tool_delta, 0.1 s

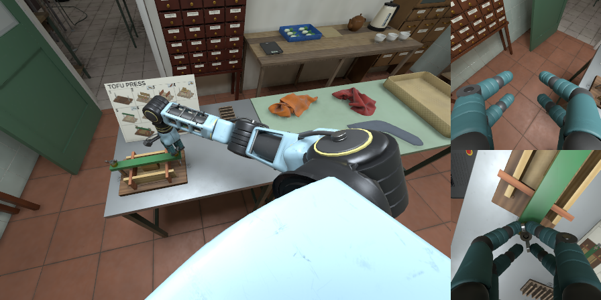R -214 601 419, 1 100 0, -69 1 73, 3, tips 18 -12 132, 19 7 131, -19 13 131, -19 -12 131. L -626 358 -51, -61 62 50, 64 0 77, 34, tips 19 25 131, 19 -25 131, -19 -25 131, -19 25 131. Base. Head -42 55. Camera 757, 0 82 57, 100 0 0

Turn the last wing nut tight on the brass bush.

R499500501500500551497t500514494i500489494m500481492r500515494 L500500500500500500499t500500500i500500500m500500500r500500500 B500500500 E500500
